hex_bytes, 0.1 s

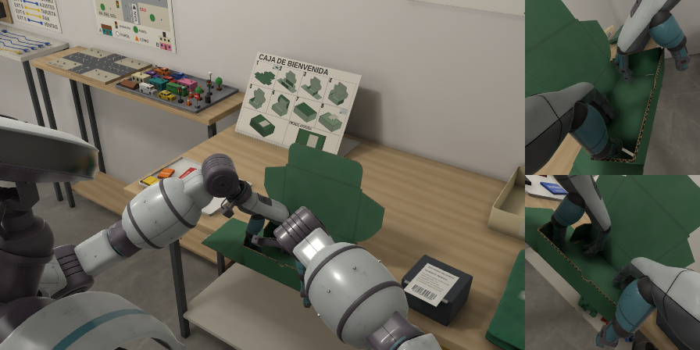R 116 864 933, 9 100 -3, 41 -1 91, 107, tips 21 -5 153, 30 121 154, 1 123 154. L 13 875 1070, 1 100 0, -98 1 -20, 46, tips 20 -24 153, 30 -90 155, 5 -91 154. Base. Camera 898, -1 52 85, 100 1 0

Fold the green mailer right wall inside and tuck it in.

7FF8038078008008001A380080080080080080080D803800800800800800800800998800800800800800800800800800800800800
